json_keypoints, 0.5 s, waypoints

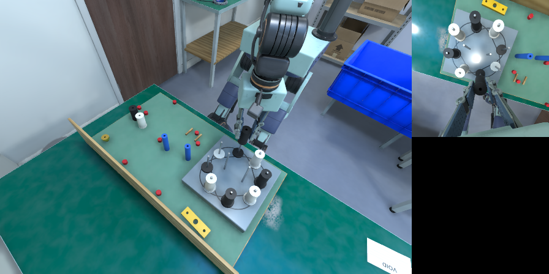R 404 128 157, 0 0 -100, 56 -83 0, 29. Base. Camera 760 233 589, -49 -34 -80, -63 77 6
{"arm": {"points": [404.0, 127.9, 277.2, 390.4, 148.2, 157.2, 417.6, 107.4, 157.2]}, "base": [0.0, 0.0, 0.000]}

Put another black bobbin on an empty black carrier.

{"arm": {"points": [403.7, 127.8, 218.9, 398.3, 136.1, 98.8, 409.5, 119.3, 98.9]}, "base": [-0.1, -0.1, 0.000]}
